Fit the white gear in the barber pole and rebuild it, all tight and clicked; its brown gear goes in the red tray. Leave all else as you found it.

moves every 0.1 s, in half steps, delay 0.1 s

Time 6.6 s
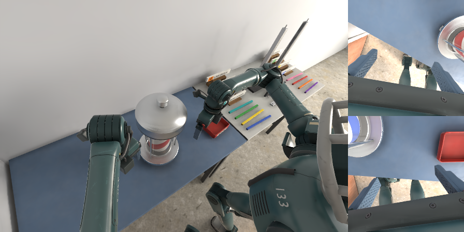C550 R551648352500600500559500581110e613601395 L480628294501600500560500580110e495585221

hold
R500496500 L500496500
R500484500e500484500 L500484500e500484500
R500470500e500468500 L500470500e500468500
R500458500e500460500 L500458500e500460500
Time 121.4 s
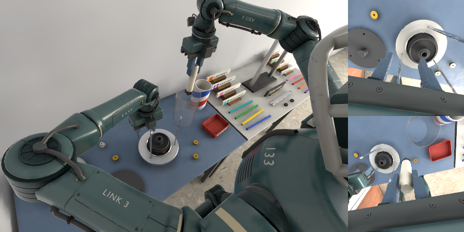C550 R533592377500600500582500557025e606551379 L497641341499600500582501557052e462568277

R512484516 L556494528
L535524518
L516558508
L505580503
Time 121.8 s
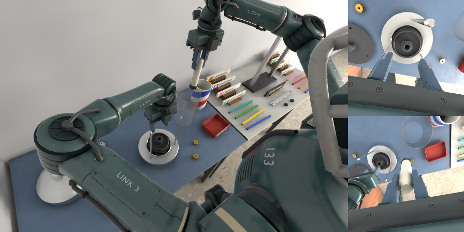C550 R534590379500600500582500557025e608550380 L505646346499600500582501557052e466571285

R500500500 L500574500
L498552500
L500526500
hold
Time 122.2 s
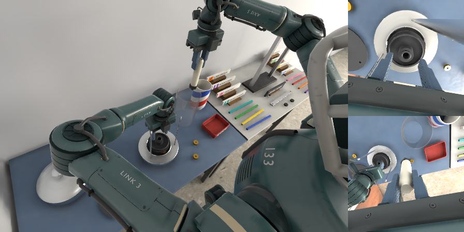C550 R534590379500600500582500557025e608550380 L505657346500600500582501557052e467577286

L500500500
hold
L500502500
L500518498
L501534498
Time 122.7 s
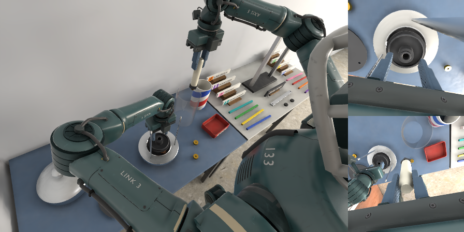C550 R534590379500600500582500557025e608550380 L505659345500600500582500557052e467578287

L501540498
L501540498
L500530500
L500518500
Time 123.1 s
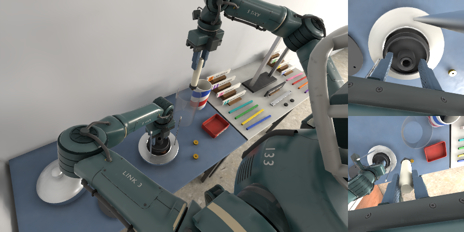C550 R534590379500600500582500557025e608550380 L506667345500600500582500557052e467583288

L500508500
hold
hold
L500500500500500500477
hold
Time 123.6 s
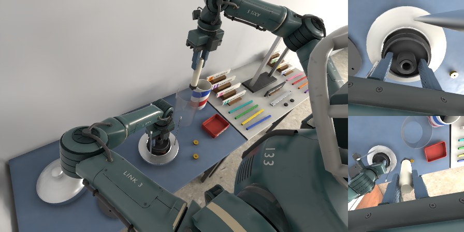C550 R534590379500600500582500557025e608550380 L506668345500600500582500557052e468583288

hold
hold
hold
hold
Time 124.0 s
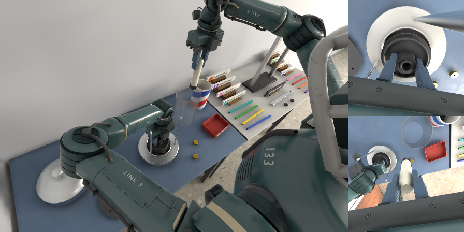C550 R534590379500600500582500557025e608550380 L506668345500600500582500557035e468583288

L500500500500500500492
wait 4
L500482500
L500460500
L500432500
L500408500
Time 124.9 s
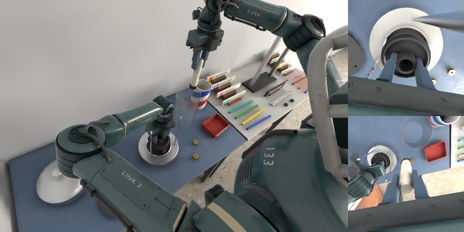C550 R534590379500600500582500557025e608550380 L506660345500600500582500557035e467579286

L500394500e494444485
L501392498500498498500e499438486
L501392498500496498500e501444485
L498390499500494500500
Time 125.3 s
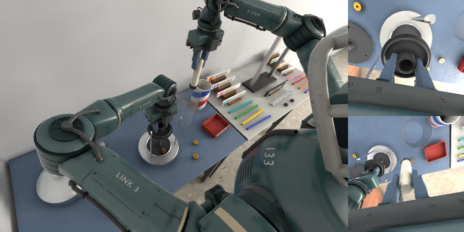C550 R534590379500600500582500557025e608550380 L506636345500600500581500558035e466566283

L493392497500492500500
L489392496500492500500
L477398491498492500500
L462412486498490500500
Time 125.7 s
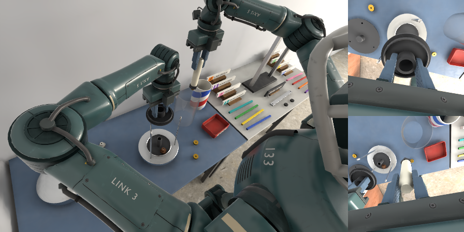C550 R534590379500600500582500557025e608550380 L504615344500600500578500562035e466559280

L442452479500490500500e488480460
L423494477500492500500
L412528486500492500500
L410550501500492500500
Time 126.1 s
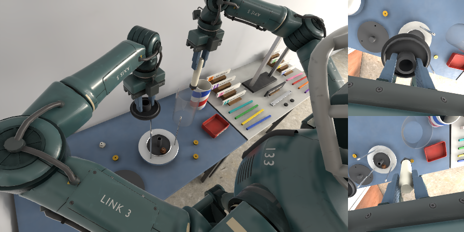C550 R534590379500600500582500557025e608550380 L487609340500600500573500568035e462557269

L418556526500492500500
L428558550500492500500
L441564563500492502500
L454572566500492502500
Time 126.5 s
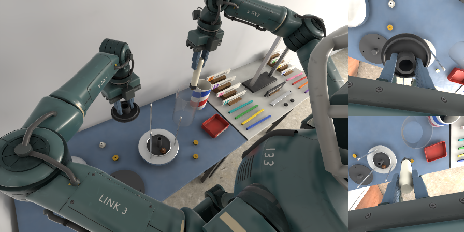C550 R534590379500600500582500557025e608550380 L471622349501600500569500573035e462565275

L470584554500492502500
L479596540500492502500e516542543
L486604528502492501500e512548534
L490606521502492500500e512554524
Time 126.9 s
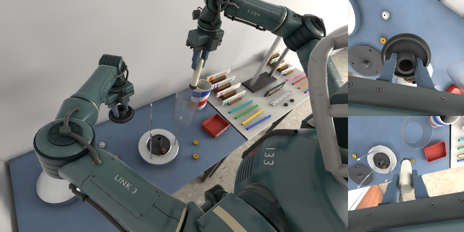C550 R534590379500600500582500557025e608550380 L465640358500600499565501576035e465572283

R500500500 L497610513502494500500e512556526
L500610508500494500500
L499606504500492500500
L500604500500492502500
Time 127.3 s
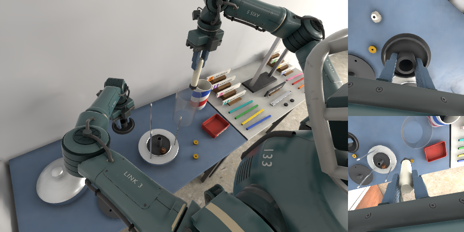C550 R534590379500600500582500557025e608551379 L464667360501600499560500580035e469587290

L502590500
L500568500502498500500
L500542500502498500500
L500524500
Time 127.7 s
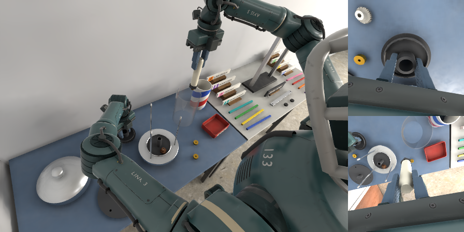C550 R534590379500600500582500557025e608551379 L464683360500600500557500582035e472597292

hold
hold
L500502500
hold
L500500500
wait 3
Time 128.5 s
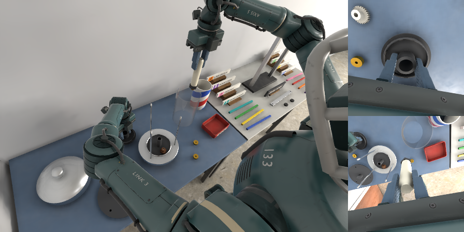C550 R534590379500600500582500557025e608551379 L464683360500600500557500582035e473597292

L500500500500500500517
hold
hold
hold
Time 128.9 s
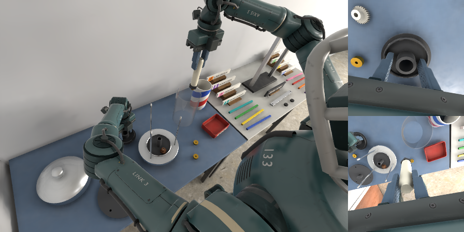C550 R534590379500600500582500557025e608551379 L464684360500600500557500582052e473597292

L500498500
L500478500
L500452500
L500424498503502503500
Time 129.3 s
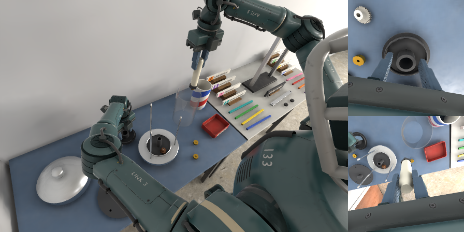C550 R534590379500600500582500557025e608551379 L464680360500600500557500582052e472596292

L499404494506506509476
L502398481509510512500
L504402466510512514500
L508422445512512516500
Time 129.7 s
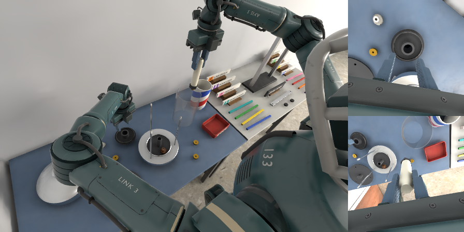C550 R534590379500600500582500557025e608551379 L464657356491599507563500578033e463580281

L511444423512510516500
L515472408511510514500
L518496403511510512500e477482403
L529514403511510512500e485496411
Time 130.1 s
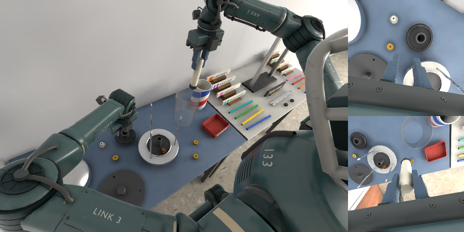C550 R534590379500600500582500557025e608551379 L467649340482597517568500573028e457574265

L541518410511510512500
L561520428511510514500
L580522448513510513500
L593520474513510511500
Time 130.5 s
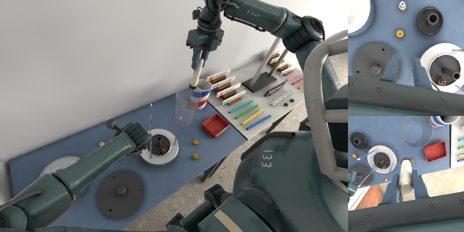C550 R534590379500600500582500557025e608551379 L481654321474592529574500567028e455576247

L600518497511510512500
L604518515511510510500
L602518525512510507500
L599518526512508507500
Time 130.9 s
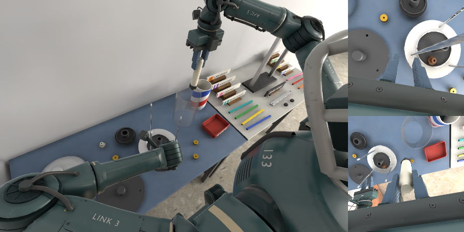C550 R534590379500600500582500557025e607551379 L503657322469587539579500561028e458583267

L594520523512508507500
L569522521510506506500
L537522518505504505500
L501522531
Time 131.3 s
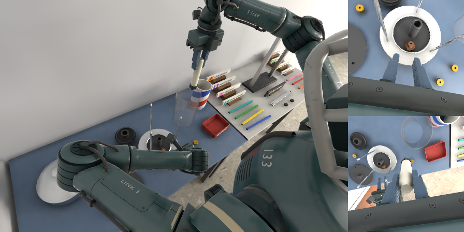C550 R534590379500600500582500557025e607551379 L518662327467582546582500558028e467592285

L472520548
L462516550
L467514543
L480508527
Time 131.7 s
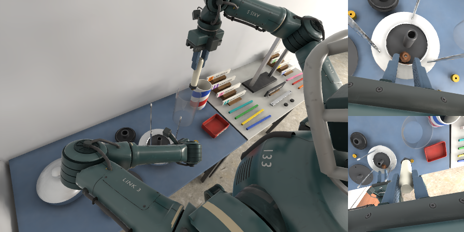C550 R534590379500600500582500557025e608551379 L511666337467582546582500558028e466591284

hold
hold
hold
L500518500
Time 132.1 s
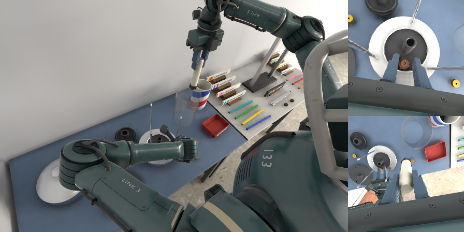C550 R534590379500600500582500557025e608551379 L510666338467582547582500558028e466591284

L500536500
L502534500
L500522500
L500512498
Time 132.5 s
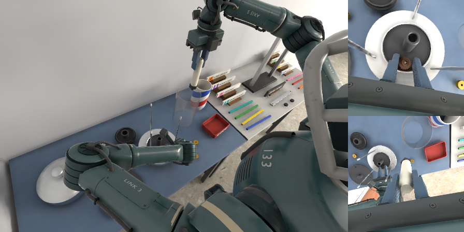C550 R534590379500600500582500557025e608551379 L511673338467582547582500558028e467595285

hold
L500500500
L500498500500500500481
hold
L500500500
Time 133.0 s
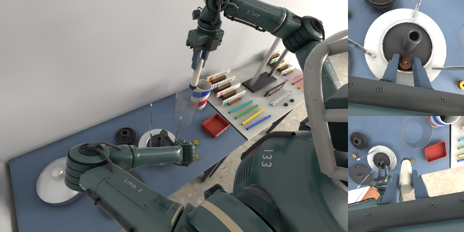C550 R534590379500600500582500557025e608551379 L511673338467582547582500557022e467595285

hold
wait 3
L500500500500500500490
hold
hold
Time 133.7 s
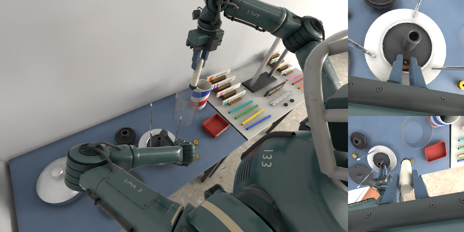C550 R534590379500600500582500557025e608551379 L511673338467582547582500558013e467595285

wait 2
L500486500
L501472498
L506466492
L512468481
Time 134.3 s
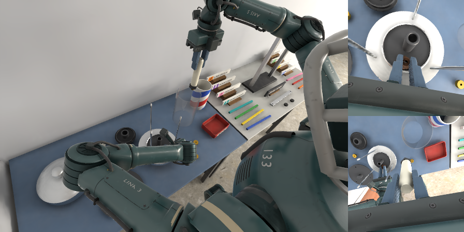C550 R534590379500600500582500557025e608551379 L511669338467582547582500557013e466592284

L528470461
L540476452500502500500
L552486475502510501500
L560494511502518501500
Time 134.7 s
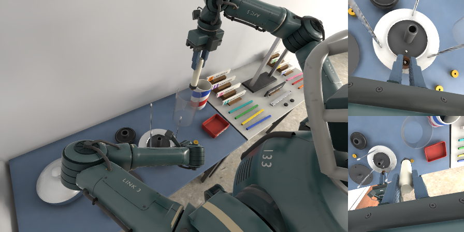C550 R534590379500600500582500557025e608551379 L518663330468582548583500556013e468592287

L568500546502526501500
L576506568502534501500
L578508578502536501500
L578506580504538501500
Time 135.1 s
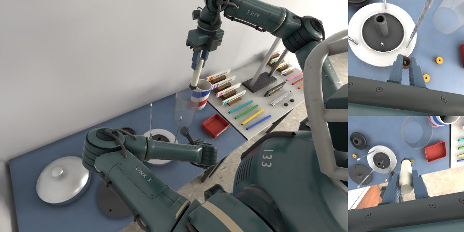C550 R534590379500600500582500557025e607551379 L533664341478580555593500537013e477593299

L578506580504538501500
L578506578504538499500
L578506578504538499500
L576506577504538499500
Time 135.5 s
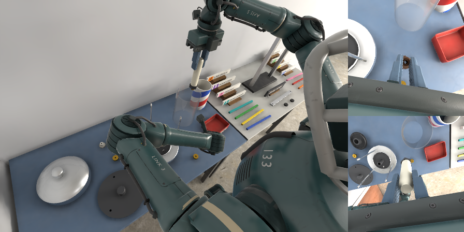C550 R534590379500600500582500557025e607551379 L550665358494579561600500510013e488592308

L576508577504538499500
L575510575504536499500
L574512571504536499500
L571516567504538499500
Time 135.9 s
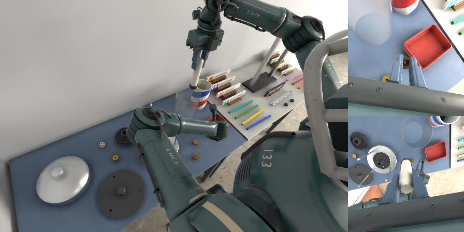C550 R534590379500600500582500557025e607551379 L567668374512577563598500482013e500592315

L564522563504538499500
L556528555504536499500e548526511
L540530538504528499500e531542501
L522530522501520498500e518542496
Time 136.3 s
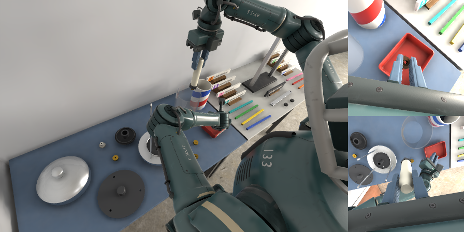C550 R534590379500600500582500557025e608551379 L580672386527575560591500458013e509595318

L508520508501510498500
L501506504
hold
hold
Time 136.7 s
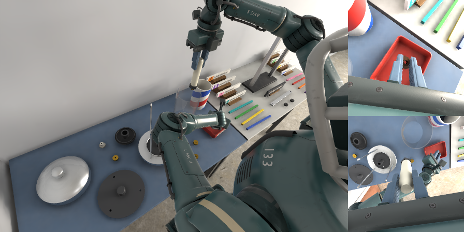C550 R534590379500600500582500557025e608551379 L583676389534574558587500450013e511601317

L498518499
L498538499e506532492
L500544500e509546488
L500540500e510540489
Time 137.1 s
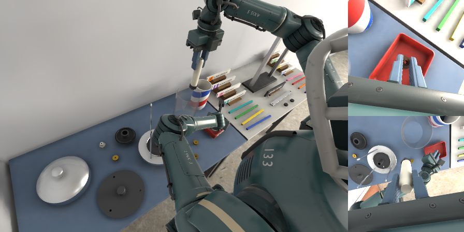C550 R534590379500600500582500557025e608551379 L583681389534574558587500450013e513607315

L498530500e509524494
L500518500e507512496
L500508500e504504499
Le502502500
